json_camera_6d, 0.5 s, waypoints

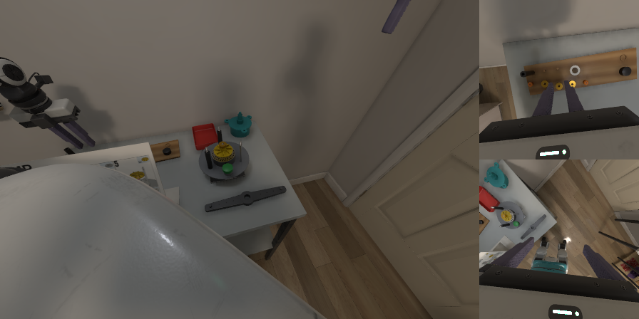R 237 -134 159, 0 67 74, 82 43 -38, 128. L -564 -58 583, -3 55 83, 95 -23 19, 28. Base. Head 35 48. Camera 1364, 0 -67 -74
{"right": {"position": [0.237, -0.134, 0.159], "rotation": [0.573, -0.610, 0.548, 0.819, 0.427, -0.383], "gripper": 0.128}, "left": {"position": [-0.564, -0.058, 0.583], "rotation": [-0.295, -0.804, 0.517, 0.955, -0.228, 0.190], "gripper": 0.028}, "base": [0.000, 0.000, 0.000], "head": [0.610, 0.838]}

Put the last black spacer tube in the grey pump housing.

{"right": {"position": [0.237, -0.134, 0.159], "rotation": [0.573, -0.609, 0.548, 0.820, 0.426, -0.383], "gripper": 0.128}, "left": {"position": [-0.673, -0.053, 0.608], "rotation": [-0.355, -0.798, 0.486, 0.933, -0.269, 0.240], "gripper": 0.028}, "base": [0.000, 0.000, 0.000], "head": [0.609, 0.837]}
